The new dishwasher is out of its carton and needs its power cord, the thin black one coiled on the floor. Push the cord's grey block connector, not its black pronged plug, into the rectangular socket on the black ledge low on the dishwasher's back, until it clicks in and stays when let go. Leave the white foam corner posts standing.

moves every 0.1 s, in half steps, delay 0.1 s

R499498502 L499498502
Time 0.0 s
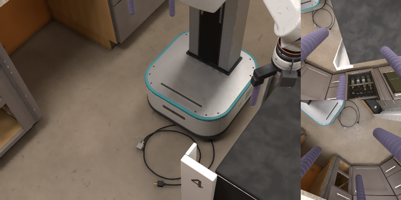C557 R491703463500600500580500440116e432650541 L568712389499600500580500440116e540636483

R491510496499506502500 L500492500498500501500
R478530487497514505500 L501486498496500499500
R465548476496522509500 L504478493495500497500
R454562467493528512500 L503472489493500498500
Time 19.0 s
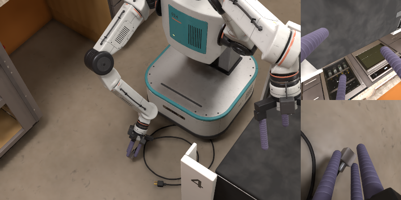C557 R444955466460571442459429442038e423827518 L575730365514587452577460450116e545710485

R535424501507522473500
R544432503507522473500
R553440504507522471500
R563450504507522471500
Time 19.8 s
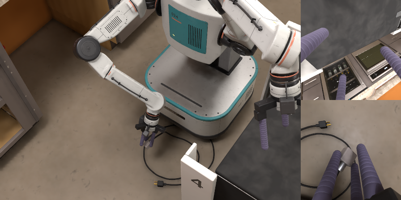C557 R468929468477589460419460458038e413810521 L575730365514587452577460450116e545710485

R575460502507522471500
R575460502507520471500
R576460504507520471500
R576460504507522471500
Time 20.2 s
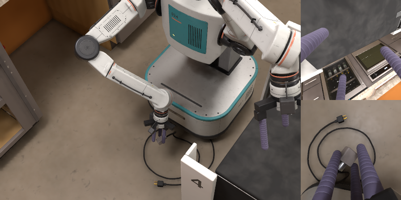C557 R485920468491594468406481471038e412811522 L575730365514587452577460450116e545710485

R576460504507522471500
R578464504507522471500
R580466505505522472500
R585470506505522472500
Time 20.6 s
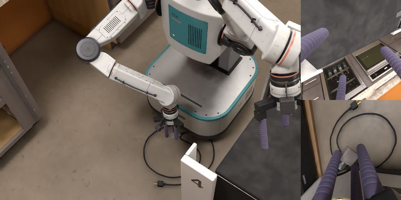C557 R502912469506596473401502487038e414815522 L575730365514587452577460450116e545710485

R588474505505520472500
R591478508507520471500
R594482510507522471500
R596484509505522472500
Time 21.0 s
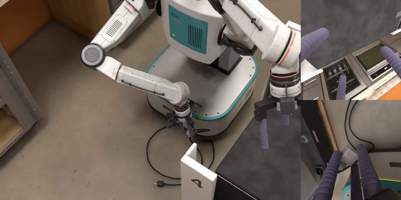C557 R522907470522595476403523504038e418824521 L575730365514587452577460450116e545710485

R595484507505522472500
R595482507505522472500
R598482509504520470500
R596482509504522470500
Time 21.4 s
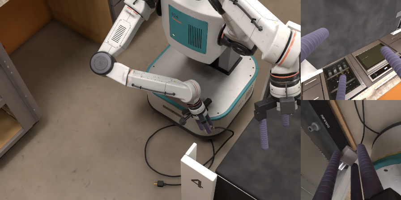C557 R543904472537590475412542522038e427836520 L575730365514587452577460450116e545710485

R593482508505522472500
R595480507503520472500
R591482508503520474500e556566522
R572484507504518478500e548556522
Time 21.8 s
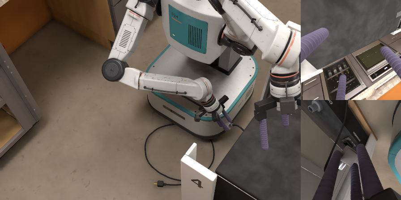C557 R565900474551582472427558537038e438849522 L575730365514587452577460450116e545710485

R551488505502512483500
R528492503499506490500
hold
hold
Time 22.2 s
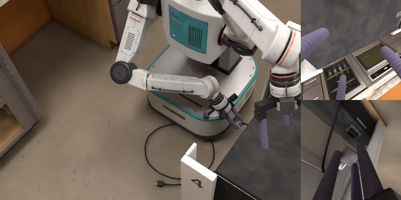C557 R574898474556577469437564544038e446858525 L575730365514587452577460450116e545711485

hold
hold
hold
hold
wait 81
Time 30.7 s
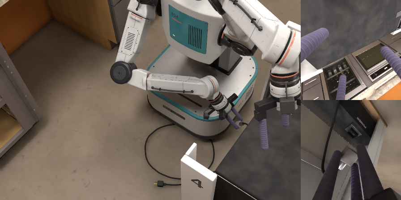C557 R574898474556577469437564544038e446858525 L575730365514587452577460450116e545711485

hold
hold
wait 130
R513512494
R527528486499500498500
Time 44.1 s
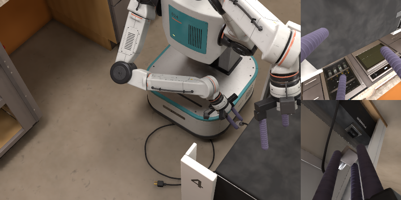C557 R574898474556577469437564544038e446858525 L575730365514587452577460450116e545711485

R540542481499500496500
R548548477498500494500
R548552477
R544552478499500496500
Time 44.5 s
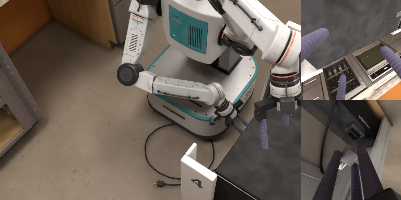C557 R582907470558575469438565544038e455862526 L575730365514587452577460450116e545711485

R537546482
R526538489499500498500
R517528493
R509520495
